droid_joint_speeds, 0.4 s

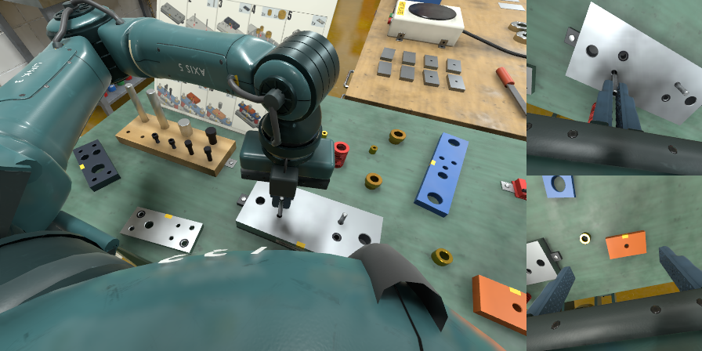R joints 108 66 -85 124 -72 104 -119, 346 -261 181, 1 0 -100, 0 -100 0, 110. L joints 88 33 -81 132 -87 97 -66, 297 87 87, 1 1 -100, 26 -97 0, 6. Torso joints 340. Base. Head 24 52. Camera 98 31 411, 56 25 -79, 41 -91 0

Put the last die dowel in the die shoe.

[0.00, 0.00, 0.00, 0.00, 0.00, 0.00, 0.00, 0.00, -0.02, 0.01, -0.01, 0.01, -0.02, -0.01, -0.01, 1.00, 0.000, 0.000, 0.000, 0.000, 0.00, 0.00]
